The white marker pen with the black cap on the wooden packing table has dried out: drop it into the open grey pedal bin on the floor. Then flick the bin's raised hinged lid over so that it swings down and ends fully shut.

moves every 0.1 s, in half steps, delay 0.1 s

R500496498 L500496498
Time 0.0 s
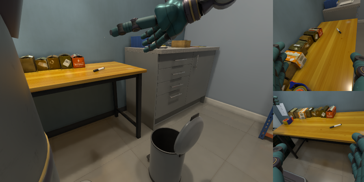C522 R498496400419536547555517581202t500381732i537616735m500616735r463616735e548356355 L312481384534534587585529456202t500620732i537383734m500383734r463383734e294347267

Ri500504499r500504499
Ri500517493r500517493
Ri500527487r500527487 L500498496
Ri500531483r500531483
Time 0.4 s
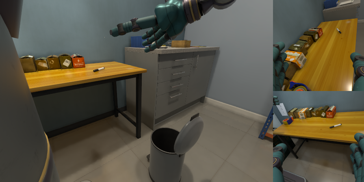C522 R498496401419536547555517581202t500381732i537633728m500616735r463633728e548356355 L313480384534535587585529456202t500620732i537383734m500383734r463383734e294347268

Ri500522486r500522486
Ri500519485r500519485
Ri500513489r500513489
hold
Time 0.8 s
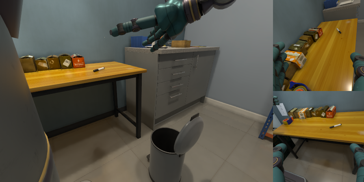C522 R498496401419536547555517581202t500380732i537661709m500616735r463661709e548356355 L313481384534535587585529456202t500620732i537383734m500383734r463383734e294347268

Rt500501500
R492496504498500498500t500506500m500494500
R480494516492502494500t500511500m500489500
R463492531486504490500t500511500m500489500
